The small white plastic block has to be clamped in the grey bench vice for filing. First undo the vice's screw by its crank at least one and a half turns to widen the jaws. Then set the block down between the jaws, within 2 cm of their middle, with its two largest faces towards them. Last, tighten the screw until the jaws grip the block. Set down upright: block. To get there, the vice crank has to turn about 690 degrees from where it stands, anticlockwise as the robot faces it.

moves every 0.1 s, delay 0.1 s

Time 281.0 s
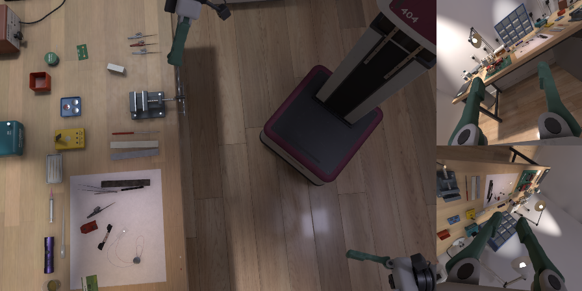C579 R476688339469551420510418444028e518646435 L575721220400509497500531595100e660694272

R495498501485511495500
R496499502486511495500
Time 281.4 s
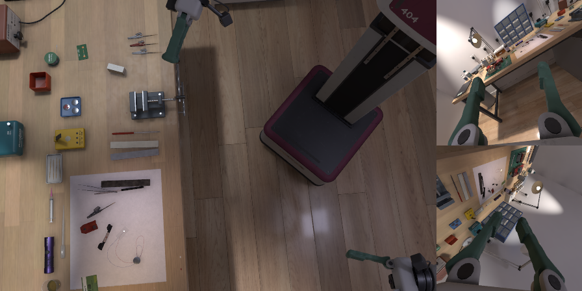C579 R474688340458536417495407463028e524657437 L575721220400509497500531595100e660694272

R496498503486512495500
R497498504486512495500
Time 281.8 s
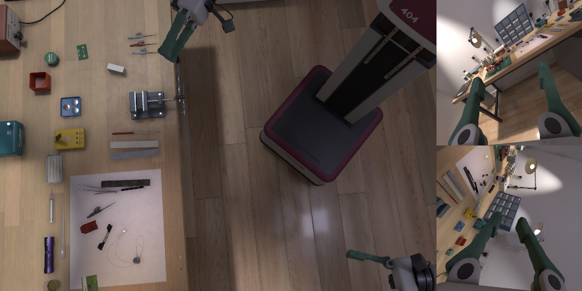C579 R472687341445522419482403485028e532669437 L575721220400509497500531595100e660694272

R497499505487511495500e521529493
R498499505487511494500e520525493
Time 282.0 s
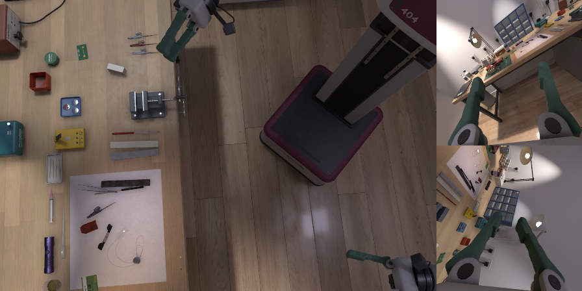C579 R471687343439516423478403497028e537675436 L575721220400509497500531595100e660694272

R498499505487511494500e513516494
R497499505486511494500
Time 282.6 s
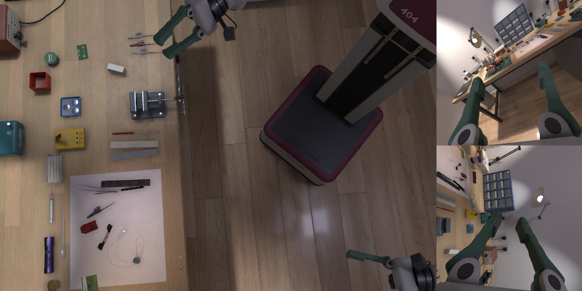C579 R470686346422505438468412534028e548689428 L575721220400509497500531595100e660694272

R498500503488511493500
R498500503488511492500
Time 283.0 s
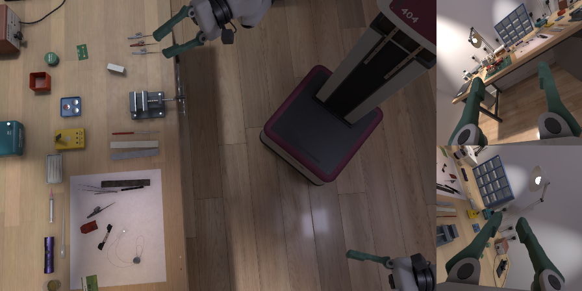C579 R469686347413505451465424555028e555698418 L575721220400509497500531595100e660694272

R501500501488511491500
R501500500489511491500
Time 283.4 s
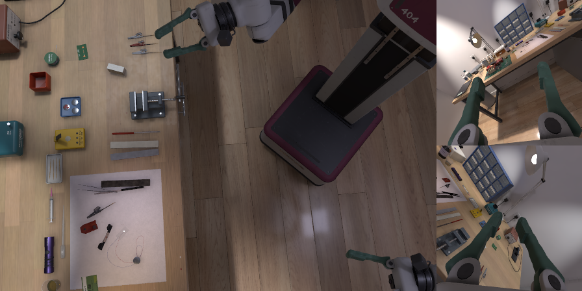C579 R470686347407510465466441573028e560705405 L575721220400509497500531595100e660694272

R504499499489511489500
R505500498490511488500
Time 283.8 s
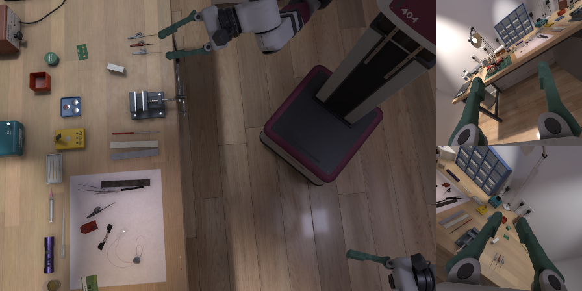C579 R472686346405522478471459586028e562708390 L575721220400509497500531595100e660694272

R507499497490510488500
R508499497490510488500
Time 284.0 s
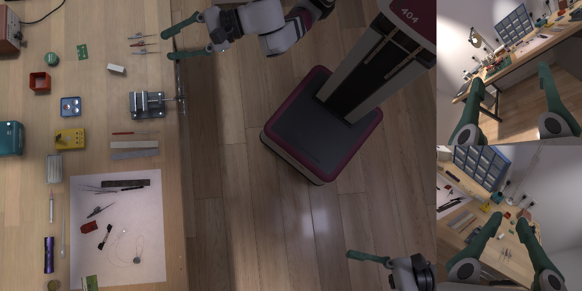C579 R473686346406529483474469591028e562708383 L575721220400509497500531595100e660694272

R509498497489510487500
R510498496490510487500
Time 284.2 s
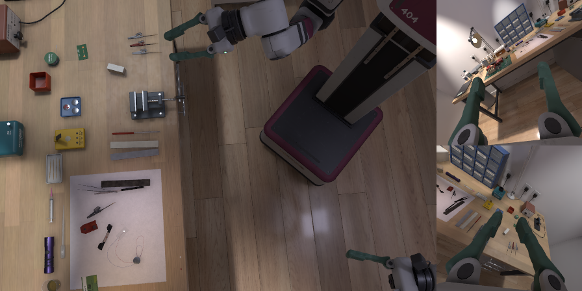C579 R475686345408537487479479595028e561708376 L575721220400509497500531595100e660694272

R511498496490510488500
R511498496490509488500
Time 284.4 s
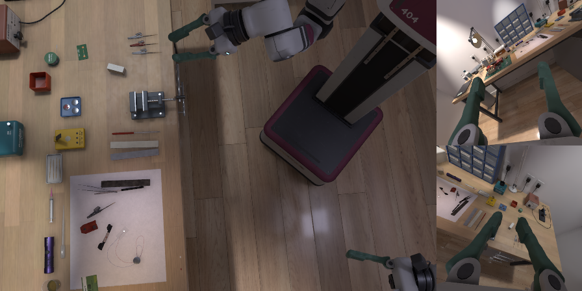C579 R478685344411544491484489598028e559707369 L575721220400509497500531595100e660694272

R511498496492508489500
R509499497494506492500
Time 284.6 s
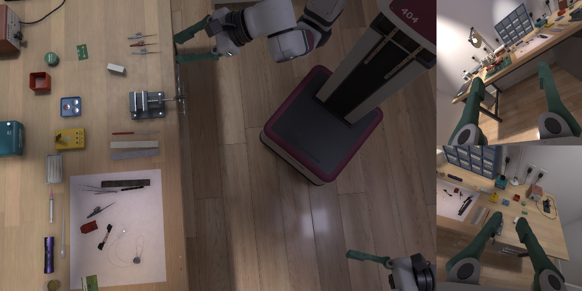C579 R480685343414551493490496599028e557706364 L575721220400509497500531595100e660694272

R505499499496504495500
R502499500
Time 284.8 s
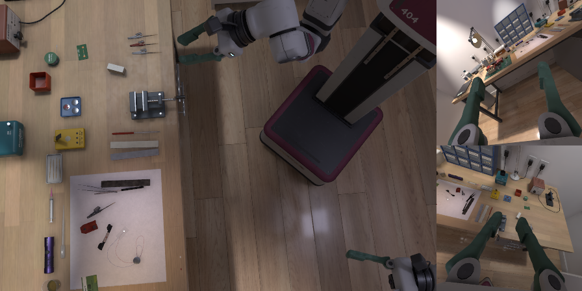C579 R482685343416554494493500600028e556705362 L575721220400509497500531595100e660694272

R500500500
hold
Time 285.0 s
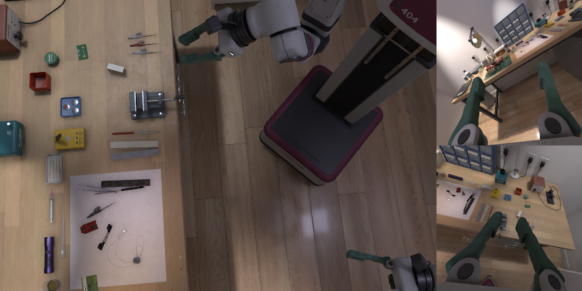C579 R482684343416554494493500600028e556705361 L575721220400509497500531595100e660694272

hold
R500501500 L500501500
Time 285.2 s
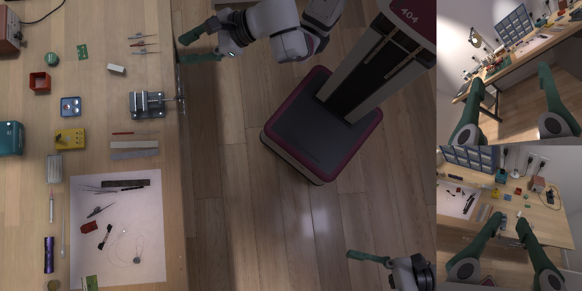C579 R482685343416554494493500600028e556705361 L575721220400509497500531595100e660694272

R500504500e499504500 L500504500e500504500
R500508500e499509500 L500508500e500509500
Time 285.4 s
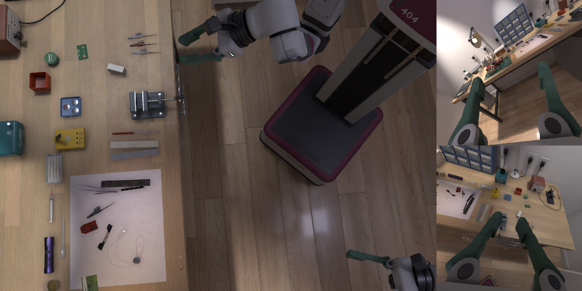C579 R482685343416554494493500600028e556706362 L575722220400509497500531595100e660695272

R500512500e498513500 L500512500e501513500
R500516500e499516500 L500516500e501517500
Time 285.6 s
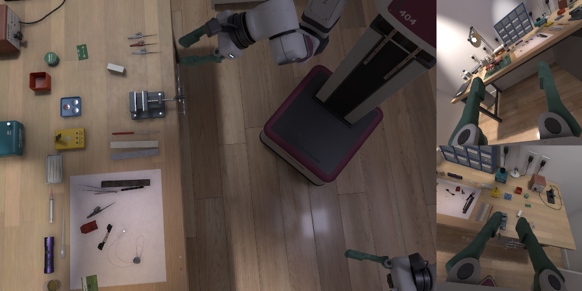C579 R482688343416554494493500600028e556709361 L575724220400509497500531595100e660698272

R500520500e500520500 L500520500e500520500
R500523500e502522501 L500524500e499521500
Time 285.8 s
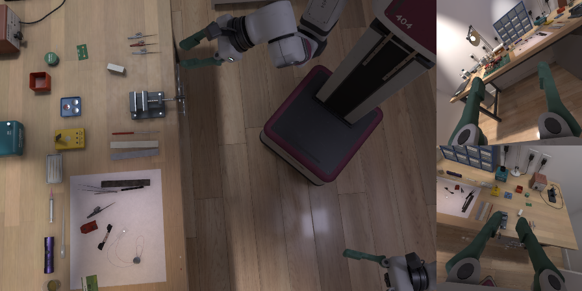C579 R482693343416554494493500600028e556713362 L575729220400509497500531595100e660702272

R500527500e505522503 L500527500e497521499
R500524500e503521502 L500523500e498521499
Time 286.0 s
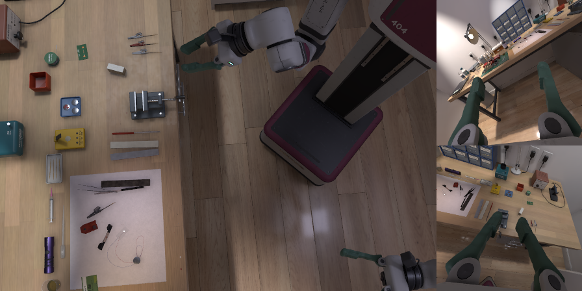C579 R482699343416554494493500600028e557718362 L575735220400509497500531595100e659707271

R500521500e501521501 L500521500e500520500
R500520501e500520501 L500521500e500520500
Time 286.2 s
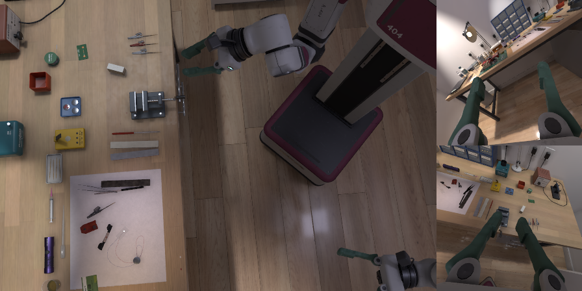C579 R482703343416554494493500600028e558723362 L575740220400509497500531595100e659712271

R500520501e499520500 L500519500e500520500
R500520500e499520500 L500519500e501520500
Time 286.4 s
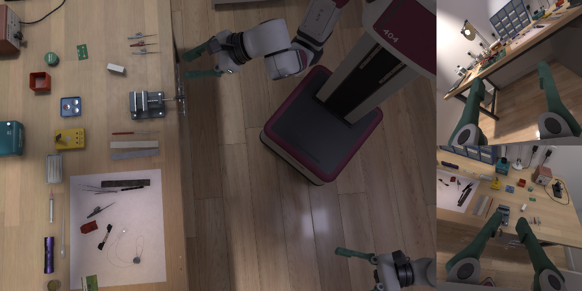C579 R482708343416554494493500600028e558727363 L574744220400509497500531595100e659716271

R500519500e498520499 L501520500e501521501
R500520500e499520499 L500521500e501521500
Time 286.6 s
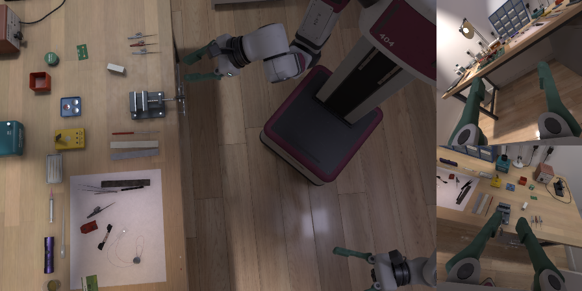C579 R482712343416554494493500600028e558732362 L575749220400509497500531595100e659721271

R500521500e500521500 L500521500e500521500
R500521500e500521500 L500520500e500521500
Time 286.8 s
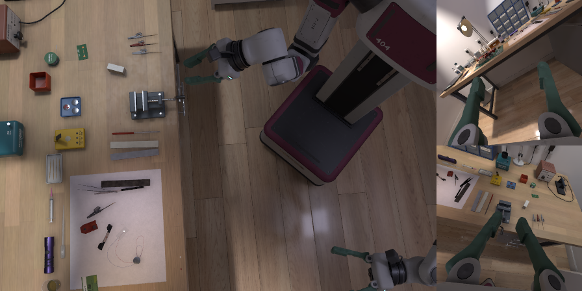C579 R482717343416554494493500600028e558736362 L575753220400509497500531595100e659725271

R500521500e500521500 L500521500e500521500
R500521500e500521500 L500522500e500521500
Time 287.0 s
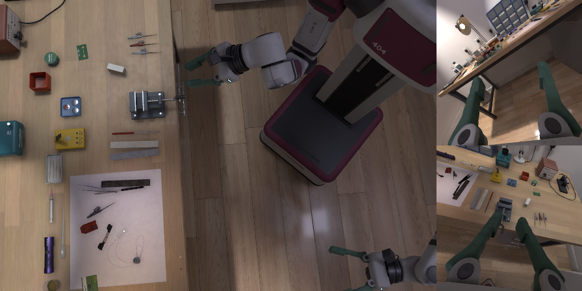C579 R482722343416554494493500600028e558741362 L575758220400509497500531595100e659730271

R500520500e499520500 L500520501e500521500
R500521500e500520500 L500520501e500520500
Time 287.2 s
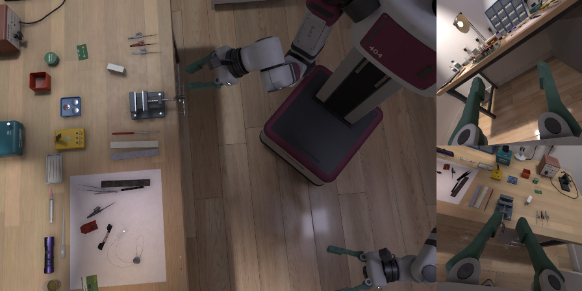C579 R482726343416554494493500600028e558746362 L575763220400509497500531595100e659735271

R500519500e499520500 L500519500e500520500
R501520500e499520500 L500519500e500520500
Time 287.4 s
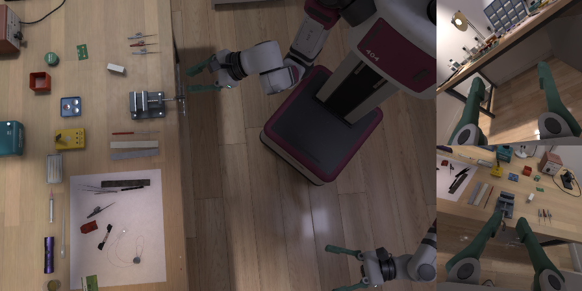C579 R482731343416554494493500600028e558750362 L575767220400509497500531595100e659739271

R500520500e500520500 L500520500e500520500
R500520500e499520500 L500520500e500520500
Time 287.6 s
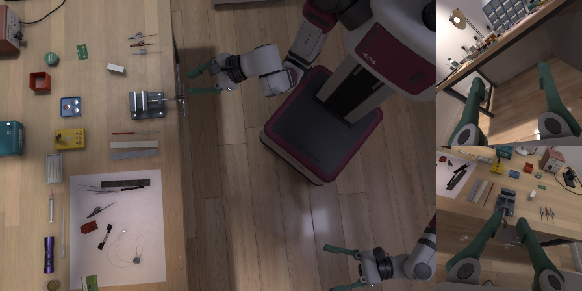C579 R482735343416554494493500600028e558755362 L575772220400509497500531595100e659744271

R500520501e500520500 L500520500e500520500
R500519501e499520500 L500519500e500520500
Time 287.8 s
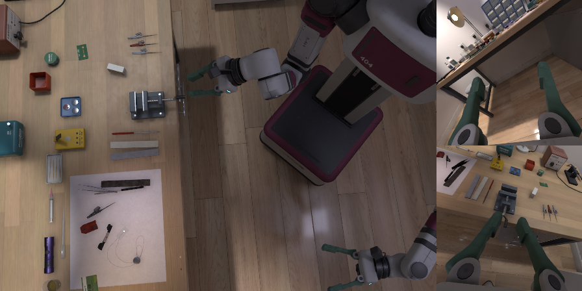C579 R482740343416554494493500600028e558759362 L575776220400509497500531595100e659748271

R500520500e500520500 L500520500e500520500
R500520500e500520500 L500521500e500520500
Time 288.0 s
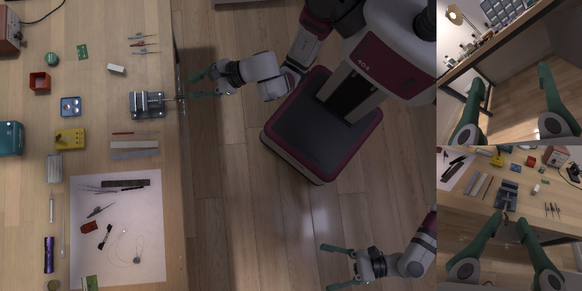C579 R482744343416554494493500600028e558763362 L575780220400509497500531595100e659752271

R500520500e500520500 L500520500e500520500
R500519500e498520499 L500518500e501520500
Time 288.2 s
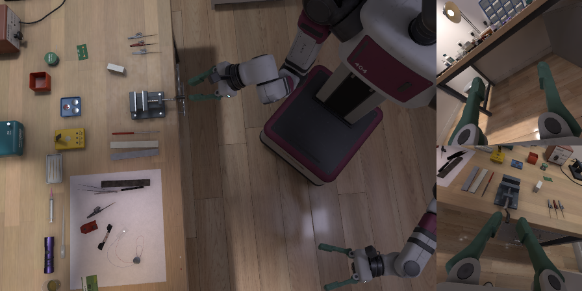C579 R482749343416554494493500600028e558768362 L575785220400509497500531595100e659757271

R500516500e496519497 L500516500e503521501
R500512500e494517496 L500513500e503518501
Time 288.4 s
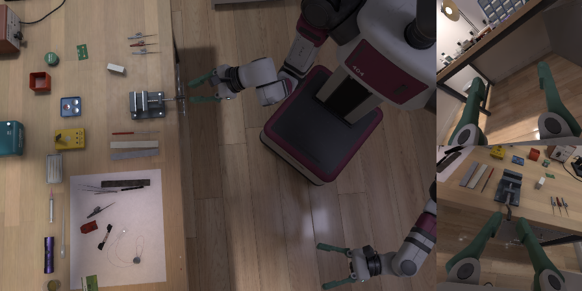C579 R482752343416554494493500600028e557772362 L575789220400509497500531595100e660761271

R500508500e496510498 L500508500e502511500
R500504500e499504500 L500503500e500504500
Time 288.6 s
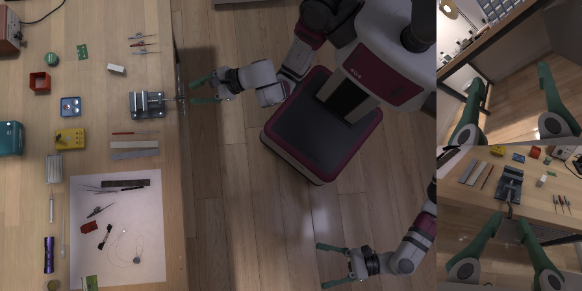C579 R482754343416554494493500600028e556775361 L574791220400509497500531595100e660764272

hold
hold
L500501500
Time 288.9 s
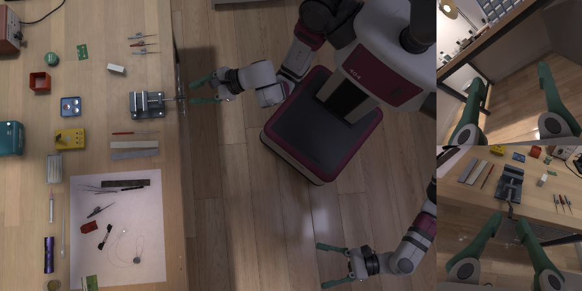C579 R482754343416554494493500600028e556775361 L575791220400509497500531595100e660764272

hold
hold
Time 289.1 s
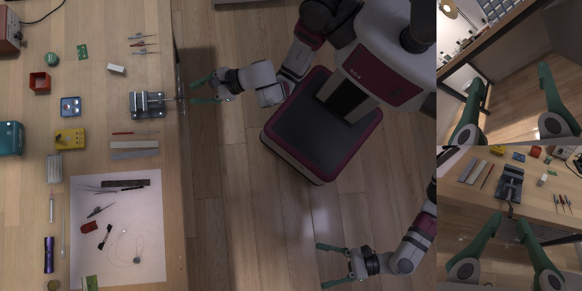C579 R482754343416554494493500600028e556775361 L575791220400509497500531595100e660764271

R496504501
R490509501
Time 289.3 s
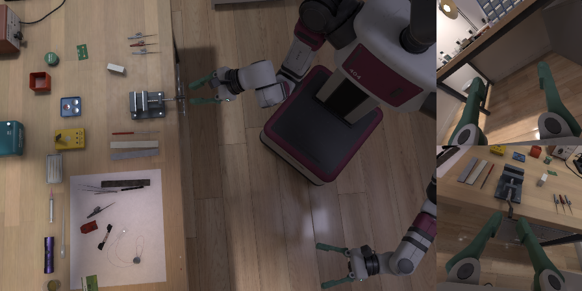C579 R481755343416554494493500600028e555775362 L575791220400509497500531595100e660764271

R484513501
R481515501
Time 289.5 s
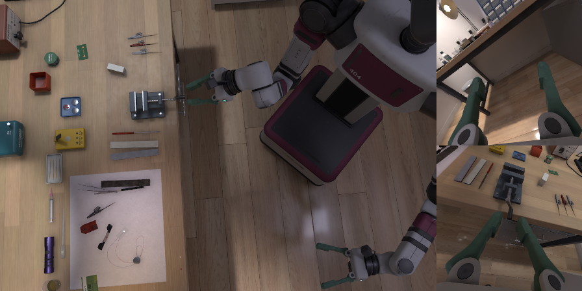C579 R478758343416554494493500600028e553776367 L575791220400509497500531595100e660764271

R484512500
R489508500
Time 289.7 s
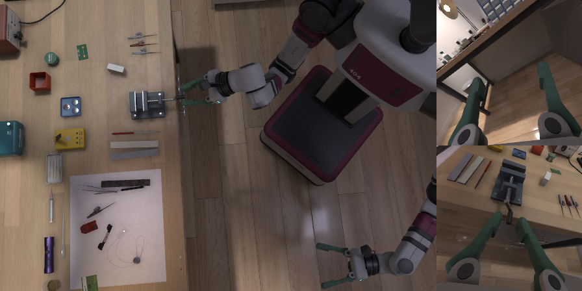C579 R474761343416554494493500600028e550776371 L575791220400509497500531595100e660764271

R494504500
R498502500500499499500
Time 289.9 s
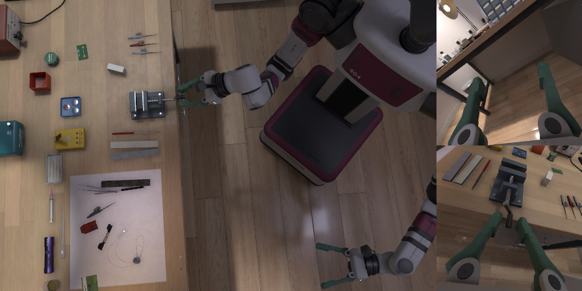C579 R472762343416554494493500600028e549776373 L575791220400509497500531595100e660764271

hold
R500499500500500500481
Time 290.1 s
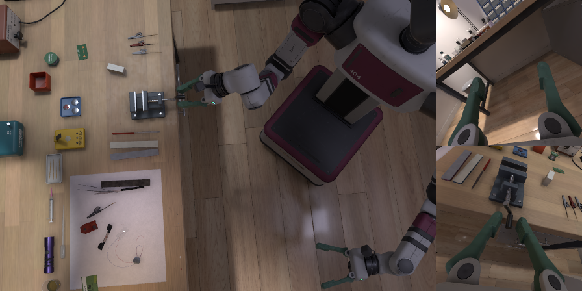C579 R472762343417555494493500600028e549776373 L575791220400509497500531595100e660764271

hold
hold
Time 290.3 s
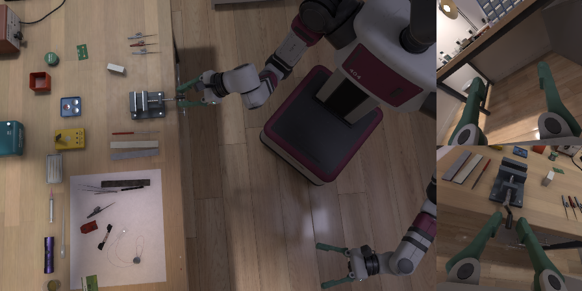C579 R472762343417555494493500600028e549776373 L575791220400509497500531595100e660764271

hold
hold
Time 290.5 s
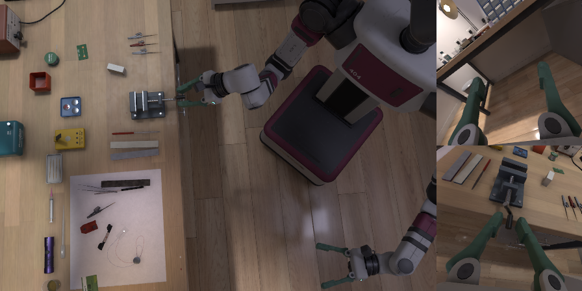C579 R472762343417555494493500600019e549776373 L575791220400509497500531595100e660764271

hold
hold
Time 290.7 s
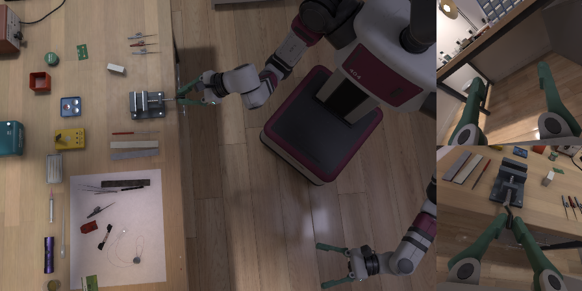C579 R472762343417555494493500600010e549776373 L575791220400509497500531595100e660764271

hold
R500498504
R500494508
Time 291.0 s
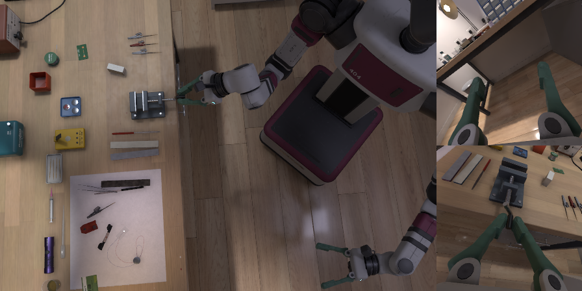C579 R472762343417555494493500600010e548776373 L575791220400509497500531595100e660764272

R500488509
R500481506
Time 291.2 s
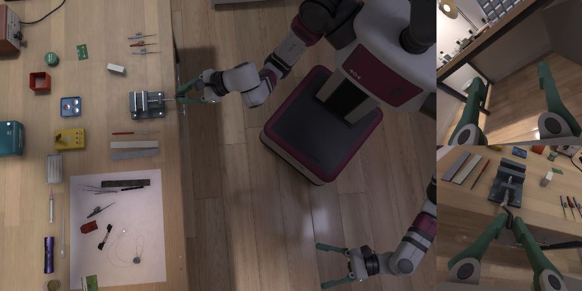C579 R472760345417555494493500600011e546775375 L575791220400509497500531595100e660764272

R500477499
R501476492
